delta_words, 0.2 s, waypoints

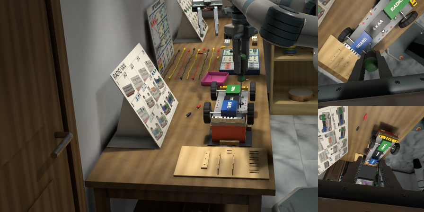R 188 443 1979, -1 75 -66, 100 0 -1, 52. L 266 501 1627, 0 100 0, 76 0 65, 29. Base. Camera 760, -2 36 93, 100 6 0

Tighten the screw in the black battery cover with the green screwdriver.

R right 0 tipaway 0 L right 2 up 16 away 8 ccw 27 close 10 B500500500
